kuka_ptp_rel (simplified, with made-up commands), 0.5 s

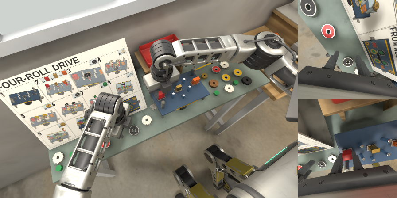R joints 99 -7 -88 62 -82 95 -105, 458 96 97, 0 0 -100, -9 -100 0, 27. L joints 99 61 -96 107 94 -90 88, 427 283 45, 1 0 -100, 67 -74 0, 52. Torso joints 323. Camera 211 267 624, 42 -20 -89, -51 -86 -4

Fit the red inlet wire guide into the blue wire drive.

R: PTP_REL {A1 -0.39, A2 0.29, A3 -0.22, A4 0.75, A5 -0.22, A6 -0.39, A7 0.41}
R: GRIP(0.4)
